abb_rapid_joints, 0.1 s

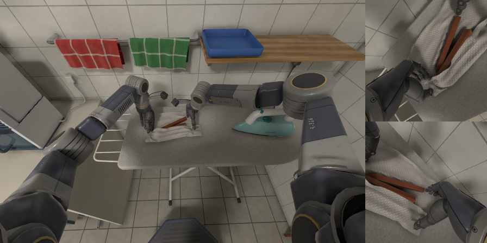R joints 18 90 -115 67 -98 50 -132, 596 -83 914, -24 -4 -97, 96 14 -24, 94, tips 16 -8 124, 22 100 126, 4 101 127, -14 103 123, -29 100 104. L joints 16 66 -65 51 56 -93 24, 554 129 916, -61 6 -79, -78 8 62, 34, tips 15 -23 124, 21 -73 125, 3 -71 126, -13 -70 121, -28 -74 110. Torso joints 637. Base. Camera 112 -5 1493, 64 -4 -77, -7 -100 0
T_ROB_R: MoveAbsJ [17.9,90.0,-115.4,66.8,-98.4,49.8,-131.6], vmax, fine, tool0;
T_ROB_R: g_MoveTo 93.8;
T_ROB_R: Set_thumb [15.6,-8.3,124.1];
T_ROB_R: Set_index [21.5,100.2,125.9];
T_ROB_R: Set_middle [3.8,100.9,126.8];
T_ROB_R: Set_ring [-13.6,103.0,123.5];
T_ROB_R: Set_little [-29.2,99.8,104.5];
T_ROB_L: MoveAbsJ [15.6,65.9,-64.8,51.0,56.0,-93.4,23.6], vmax, fine, tool0;
T_ROB_L: g_MoveTo 33.8;
T_ROB_L: Set_thumb [14.9,-23.4,124.1];
T_ROB_L: Set_index [20.9,-73.4,125.3];
T_ROB_L: Set_middle [3.2,-71.0,125.6];
T_ROB_L: Set_ring [-12.6,-70.1,121.5];
T_ROB_L: Set_little [-28.2,-73.8,109.5];
Set_torso [636.7];
Set_base [0.0,0.0,0.0];

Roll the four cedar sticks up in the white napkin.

T_ROB_R: MoveAbsJ [18.4,90.4,-115.4,67.9,-99.1,49.2,-130.6], vmax, fine, tool0;
T_ROB_R: g_MoveTo 96.0;
T_ROB_R: Set_thumb [15.6,-12.3,122.7];
T_ROB_R: Set_index [20.9,106.0,124.2];
T_ROB_R: Set_middle [3.9,105.7,125.9];
T_ROB_R: Set_ring [-12.6,106.5,122.1];
T_ROB_R: Set_little [-27.5,102.7,103.5];
T_ROB_L: MoveAbsJ [15.9,66.0,-64.7,52.0,55.8,-93.4,24.0], vmax, fine, tool0;
T_ROB_L: g_MoveTo 39.6;
T_ROB_L: Set_thumb [14.7,-18.9,123.8];
T_ROB_L: Set_index [20.9,-74.0,125.4];
T_ROB_L: Set_middle [4.4,-74.2,125.1];
T_ROB_L: Set_ring [-12.6,-74.6,121.7];
T_ROB_L: Set_little [-27.7,-75.9,109.0];
Set_base [-0.1,0.2,0.0];
